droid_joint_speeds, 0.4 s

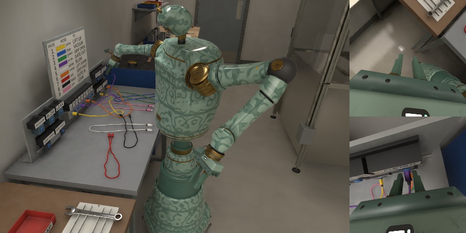R joints 124 117 -119 74 99 -65 10, 243 -789 168, 42 -27 -87, -54 -84 1, 25. L joints 50 128 -103 138 32 -14 57, 190 479 154, 50 0 -87, -1 -100 0, 25. Torso joints 421. Base. Camera 595 1110 827, -39 -79 -47, -91 41 5

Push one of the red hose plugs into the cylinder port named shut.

[0.00, 0.00, 0.00, -0.01, 0.01, 0.00, -0.01, 0.77, 0.00, 0.00, 0.00, 0.00, 0.00, 0.00, 0.00, 0.77, 0.000, -0.001, 0.001, -0.001]
